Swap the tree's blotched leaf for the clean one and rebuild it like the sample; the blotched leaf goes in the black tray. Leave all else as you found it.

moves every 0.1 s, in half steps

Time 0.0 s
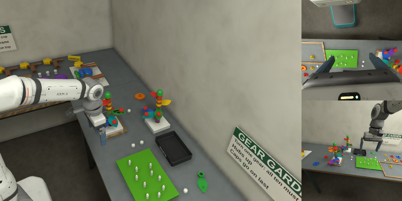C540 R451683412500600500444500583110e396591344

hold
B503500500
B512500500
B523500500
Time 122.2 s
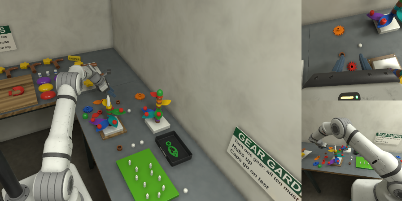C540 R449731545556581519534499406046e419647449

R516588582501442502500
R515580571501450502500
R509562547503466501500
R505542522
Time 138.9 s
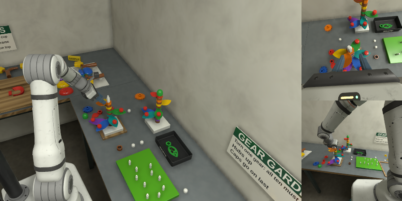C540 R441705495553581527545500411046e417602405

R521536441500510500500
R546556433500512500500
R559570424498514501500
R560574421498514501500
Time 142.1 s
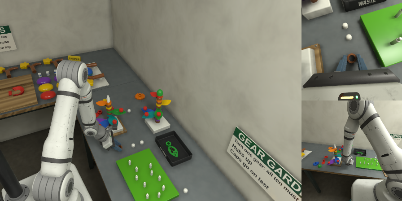C540 R466760460557581514524500403031e430621431

hold
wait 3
R500484500
R498466501
R496440502
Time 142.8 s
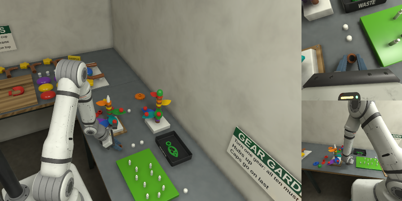C540 R466757460557581514524500403030e430619428

R496422505500498500500
R496406514
R492398520500496500500
R487394532499496498500
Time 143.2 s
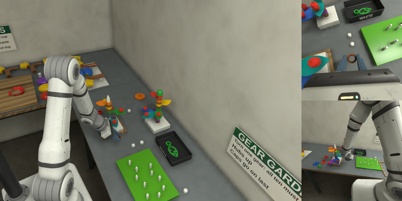C540 R465739462556581515526500403030e427607414

R482390539499494498500
R481388546500492500500
R479386547500492500500
R479388550500492500500
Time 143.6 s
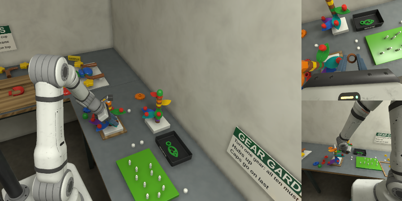C540 R462717471556581518530500405030e424599399

R475392556500490500500
R470406572500488500500
R464424587500486500500
R459450598500484500500
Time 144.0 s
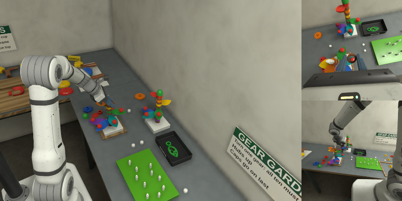C540 R456699482554581521536500407030e422597395

R460472596499484498500
R470488572502488499500
R480496544502492499500
R491498521
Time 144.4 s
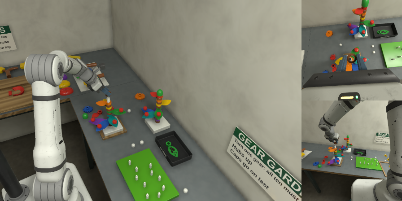C540 R449694500553581526545500411030e420600402

R495498512500498500500
hold
hold
hold
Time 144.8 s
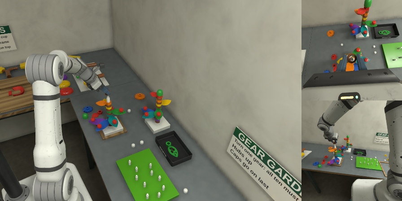C540 R448694501552581527546500411030e420601403

R500500500
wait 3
R500512500
R497524499
R498534501
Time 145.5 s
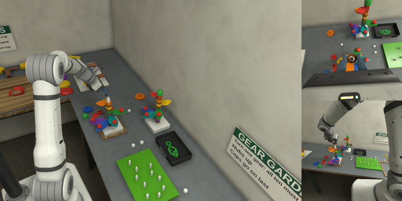C540 R448696502552581527546500411030e420601405

R500536500
R502542499
R500544500
R500538500
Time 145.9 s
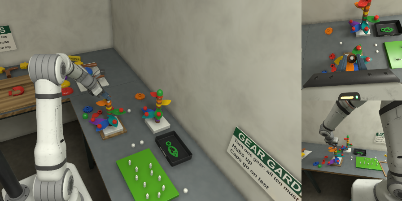C540 R448703502552581527546500411030e419603409

R499526498
R499514498
R500504500500500500516
hold
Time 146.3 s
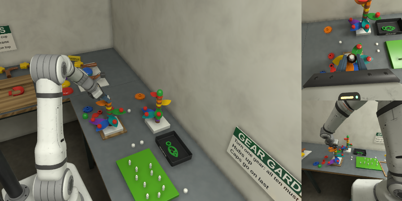C540 R448708501552581527546500411030e419604410

hold
R500500500
hold
hold
R496486497
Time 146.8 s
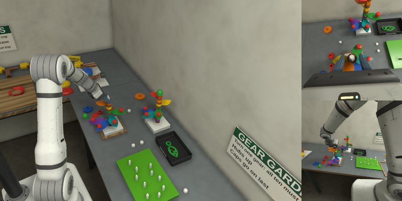C540 R448708501552581527546500411046e419604410

R488470495
R466458486
R445458481
R443466503500506500500
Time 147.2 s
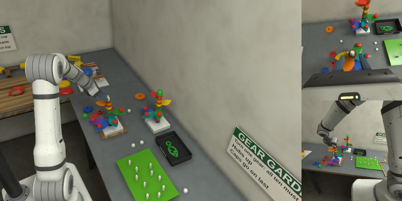C540 R442701499552581527546500411046e417602405

R452482537500510500500
R460510575500514500500
R464538596500518500500
R469568591500516500500
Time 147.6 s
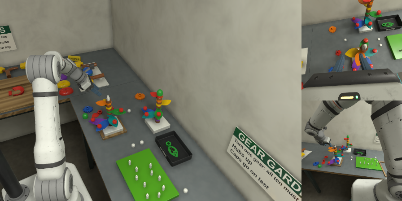C540 R433702511555581522537500407046e413609417

R476594578500514500500
R481608562500510500500
R482616552501508502500
R482618548501508502500
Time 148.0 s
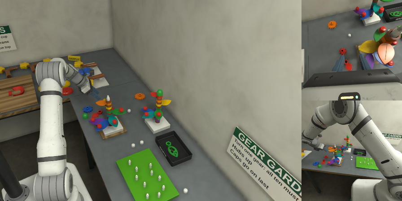C540 R429723525556581517529499404046e408627435

R486618546502508499500
R487614541502506499500
R490606532500504500500
R494578519
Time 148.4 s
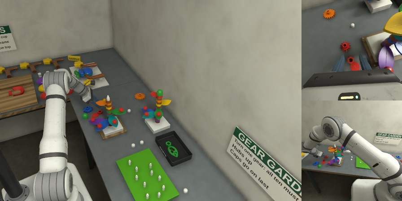C540 R426746533557581514525499403046e405646448

R497550508
R499522503503500501500
R500512500
hold
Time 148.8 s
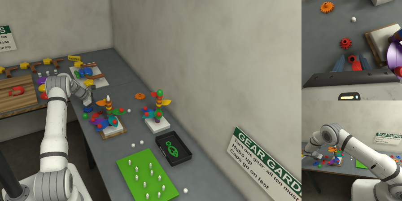C540 R426753534557581514524500403046e405651450

hold
hold
hold
hold
R500514500
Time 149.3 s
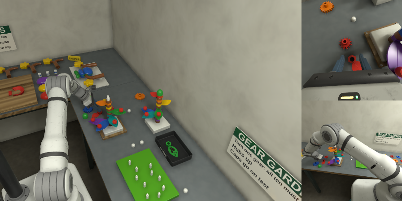C540 R426753534557581514524500403046e405651450

R500528500
R500536500
R500530500
R500520500
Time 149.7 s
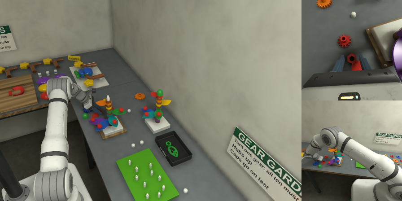C540 R426759534557581514524500403046e405655452

R500512500
hold
hold
R499500498500500500460
R499500498500500500460
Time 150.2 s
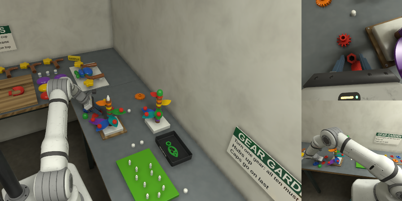C540 R426761534557581514524500403046e405656452

R500500500500500500460
hold
R500498500500500500463
hold
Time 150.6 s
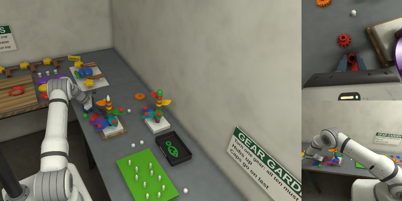C540 R426761534557581514524500403028e405656452

hold
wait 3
R502482499
R502460499
R503430496
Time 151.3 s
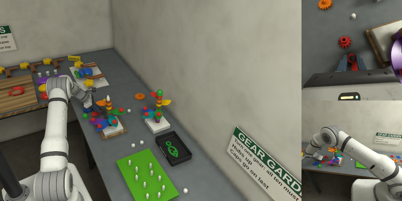C540 R426756534557581514524500403028e405653451

R504410491
R510392484500498500500
R517384476499496498500
R524378467499494498500
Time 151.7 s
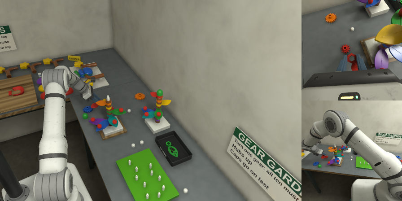C540 R428734530557581516526500404028e407639444

R527376461500492500500
R528372458498492501500
R530374455498492501500
R537384446499490498500
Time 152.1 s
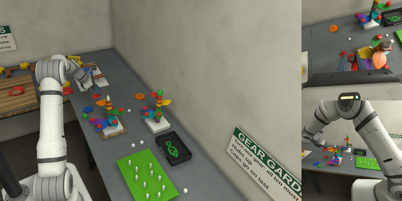C540 R434709522555581519532500405028e411620430

R547396435500486500500
R555424419500484500500
R558452413500482500500
R547480430499486498500
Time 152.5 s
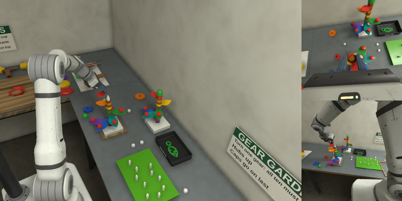C540 R445695506553581526543501410028e418604410

R531492456499492498500
R516502478498496501500
R508502489
hold
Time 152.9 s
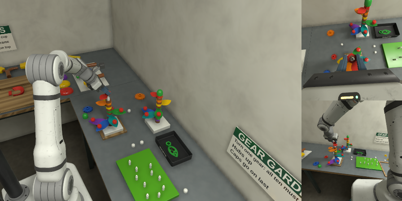C540 R448694501552581527546500411028e420601404

R500500500
hold
hold
hold
R500508500500498500500
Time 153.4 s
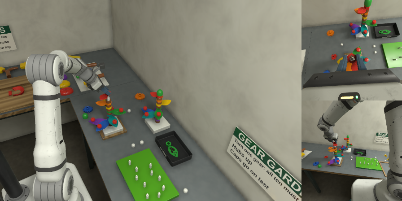C540 R448694502552581527546500411028e420601404

R501518502
R501526502500498500500
R500528500
R499530498
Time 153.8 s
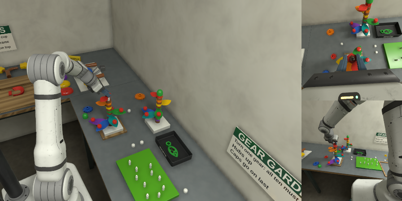C540 R448699502552581527547500412028e420602406

R499530498
R500526500
R501518502
R501508502
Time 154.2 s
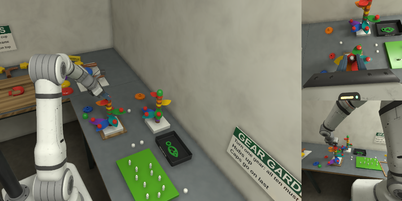C540 R448704502552581527547500412028e420603408

R500504500500500500518
hold
hold
hold
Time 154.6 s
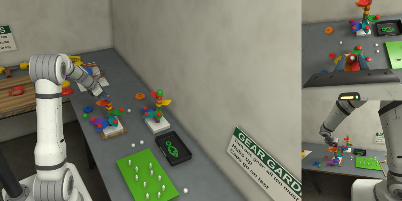C540 R448705502552581527547500412042e420603408

hold
hold
hold
hold
R496486497500500500508
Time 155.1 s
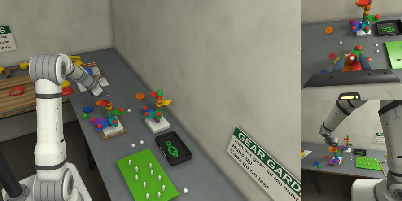C540 R448704502552581527547500412046e420603408

R490472494
R469462484500498500500
R448464478499496503500
R435484489495490507500
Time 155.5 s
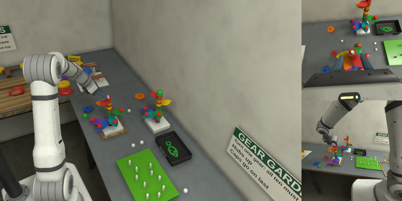C540 R441698499550582528549500413054e418601403

R430510509491482514500
R428544535484472522500
R420568551477462530500
R418578559474456532500
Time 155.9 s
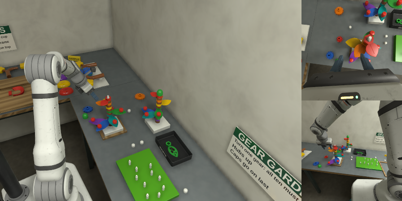C540 R426707506531592526566499425054e416603409

R419580561471456531500
R423584556471458527500
R430592552472460524500
R439602543474466520500
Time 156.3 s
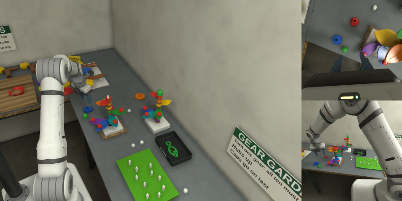C540 R412722515510598514583499444054e414617426

R451608535476472515500
R462608527482478509500
R474598520488484507500
R486572512494492505500
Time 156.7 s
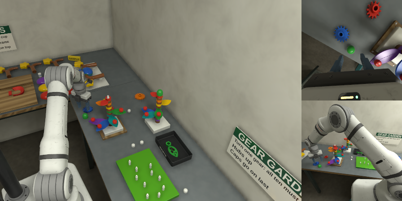C540 R404745521501600500591499459054e412634442

R496544505
R498522501
R500510500
R500504500500500500500
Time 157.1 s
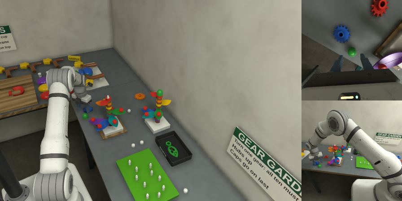C540 R403750522500600500591500459054e411638444

hold
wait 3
R500512500
R499526498
R500544500
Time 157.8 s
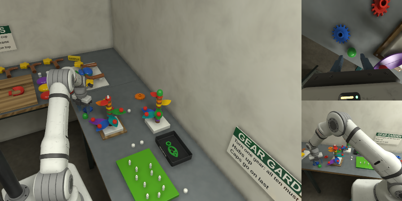C540 R403751522500600500591500459054e411640445

R500552500
R500546500
R500532500
R500518500
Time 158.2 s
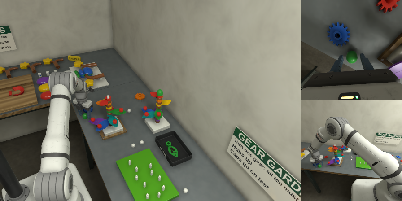C540 R403761522500600500591500459054e411645448

R500510500
R500504500
hold
R499500498500500500460
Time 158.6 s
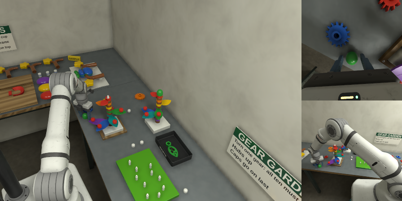C540 R403763522500600500591500459054e411645448

R500498500500500500460
R500498500500500500460
R500498500500500500460
R500500500500500500464
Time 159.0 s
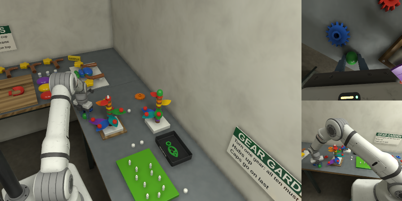C540 R403762522500600500591500459035e411645448

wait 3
R500484500
R502464499
R509436495
R519416490
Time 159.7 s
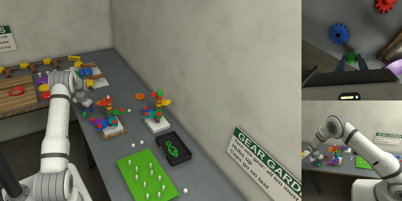C540 R404756521500600500591500459035e412641446

R535398484
R546390476
R553388472
R556388473
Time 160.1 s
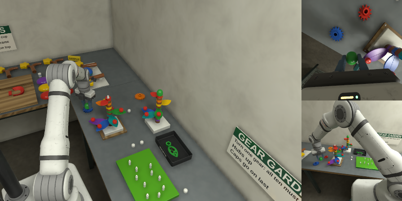C540 R412735517500600501591500459035e417627437

R558392472
R559392471
R563394469499502498500
R566398467
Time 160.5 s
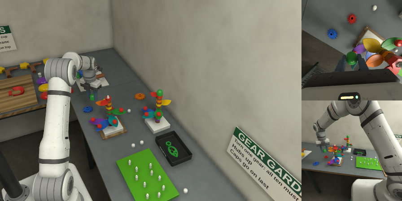C540 R424713512500600500591500459035e422616426

R573402466
R576406465498502501500
R576412465
R570422466
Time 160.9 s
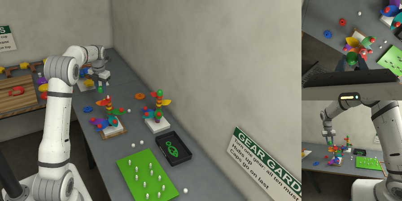C540 R439693505500600500591500458035e428608415

R552444475
R533466485
R515484494
R508490498
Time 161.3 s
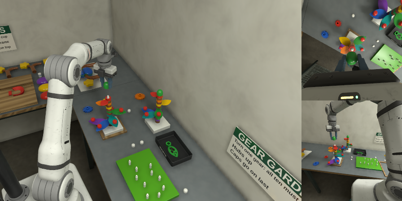C540 R447685501500600500591500458035e430605411

hold
hold
hold
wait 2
R499516498
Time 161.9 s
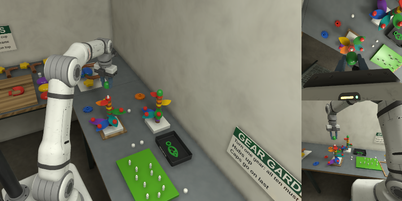C540 R448685501500600500591500458035e431605411

R499536498
R499556498
R500562500
R500552500
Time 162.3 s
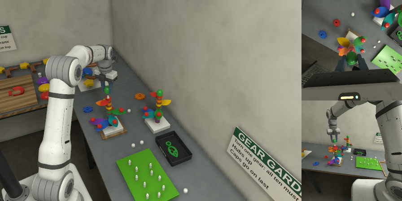C540 R447694501500600499591500458035e431607413

R500534500
R499520498
R499514498
R500508500
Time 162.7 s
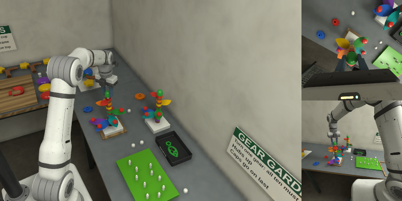C540 R447699501500600500591500458035e431607414

hold
hold
R500506500500522500500
R500506500500546500500
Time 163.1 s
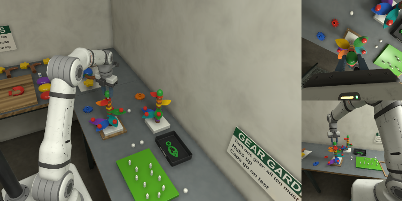C540 R447699501500600500586500449035e431608414

R500506500500576500500
R502506499500598500500
R502506499500610500500
R502506499500614500500
